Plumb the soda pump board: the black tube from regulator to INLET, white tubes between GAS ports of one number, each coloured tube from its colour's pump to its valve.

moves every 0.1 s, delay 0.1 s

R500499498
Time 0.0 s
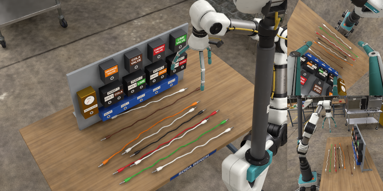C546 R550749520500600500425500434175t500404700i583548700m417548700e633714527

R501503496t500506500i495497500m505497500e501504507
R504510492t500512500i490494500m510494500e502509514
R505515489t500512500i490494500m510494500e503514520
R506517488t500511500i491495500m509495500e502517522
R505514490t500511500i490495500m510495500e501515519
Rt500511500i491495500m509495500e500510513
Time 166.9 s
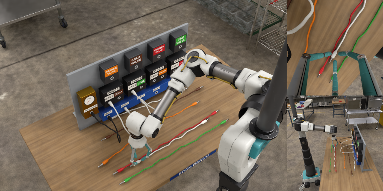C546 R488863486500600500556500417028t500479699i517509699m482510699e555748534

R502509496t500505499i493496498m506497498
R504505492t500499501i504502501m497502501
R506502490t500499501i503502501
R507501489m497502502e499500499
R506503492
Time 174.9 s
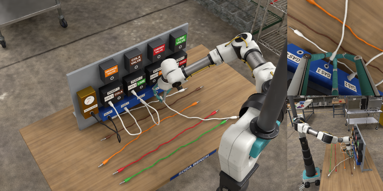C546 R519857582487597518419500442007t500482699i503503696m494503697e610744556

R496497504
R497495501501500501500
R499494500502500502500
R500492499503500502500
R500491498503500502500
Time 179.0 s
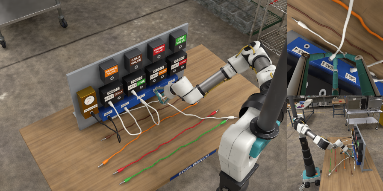C546 R518854584464576554418501443011t500481697i506505697m493505698e625756553

R511506490526500519500t500501500i499496499m504495498
R510506490524500518500t500502501
R509505492521500516500t500503501m505494498
R507504493516500512500t500504500i498497498m505493497
R505502495511500508500t500504499
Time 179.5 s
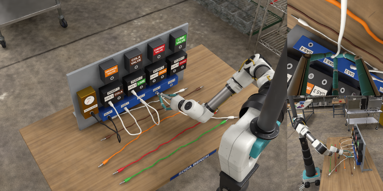C546 R520854582450545574417500444009t500483698i506504698m493505698e627769547

hold
Rt500501500
hold
Ri497497498m504497499
hold
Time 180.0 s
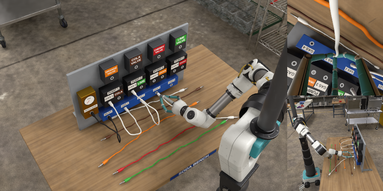C546 R521854582447534578417500444005t500487697i506504697m495502697e627773545

Rt500499502i500499501m496502502
R501500499t500500502i500500502m495504502
R501499500t500501502i499499502
R500499501t500504501i498498501m497502502
R499499501t500505500i496497500m498501501
R498498501t500506500i499499500
R498498501t500502499i497498499m502499499
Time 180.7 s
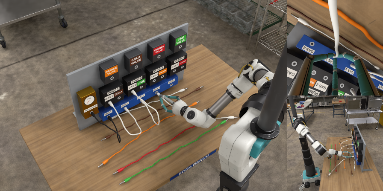C546 R521854582447534578417500444007t500490700i506504700m489506700e627773545

Rt500508497i489492495m511494496
Rt500514494i481487491m518490493
Rt500518493i478486489m520488491
hold
hold
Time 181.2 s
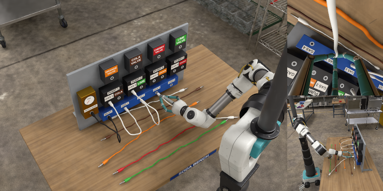C546 R521854582447534578417500444003t500491699i506504700m493504698e627774545

R499499502t500512496i484490493m512493495
R498498503t500508498i490493496m507496498
R496498506
R493498510
R490498513t500509497i488492495m508495497
R489498516500501500500t500508497i489493495m507496497e491496503
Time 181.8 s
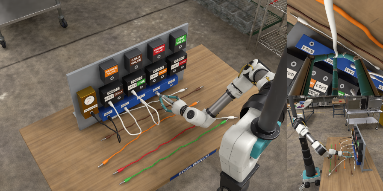C546 R521854583447534578417500444004t500491700i506505700m493504698e626773545

R487497519
R488498517i488492495m508495497
Ri489492496m507495498
hold
R494498509
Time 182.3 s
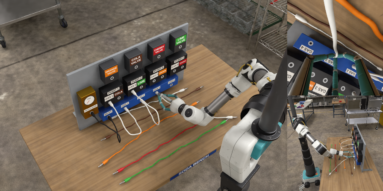C546 R519854585448534578417500444004t500491699i506505699m493505698e624773545

R497498505
R500498500t500510497i486491495m510493497
R501498498t500511497i485490494m512492496
R501498498t500512496i484489493m513491495
Rt500513496i482488492m515490494
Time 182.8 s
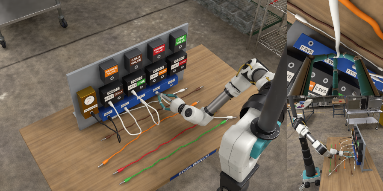C546 R519854585448534578417500444005t500491699i506506700m492506699e625773545

Rt500514495i481487491m516489493
Ri480486490m517489492
Rt500516494i479485490m519488492
Ri477485489m520487491
Rt500517494
Rt500509496i486490492m512492494
R500499500t500494499i503500497m497501499
Rt500483500i515507499m486507500
R501498498t500482501i517508500m484508501
